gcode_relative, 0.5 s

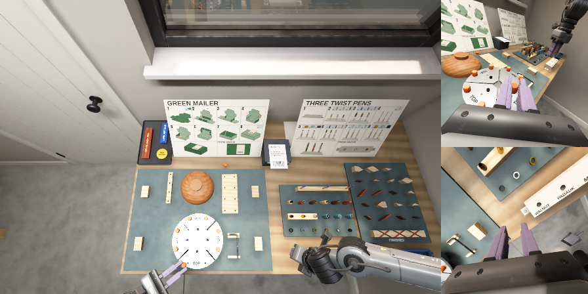R 120 -280 980, 0 0 -100, -46 -89 0, 27. L 87 133 1010, 57 -78 -24, -80 -60 4, 16. Base. Head 0 69. Camera 216 0 1813, 36 0 -93, 0 -100 0

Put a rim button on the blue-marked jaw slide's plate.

T2 G91 G1 X-6.1 Y-2.1 Z-56.2 A0.2 B-2.0 C-0.6 S0.5
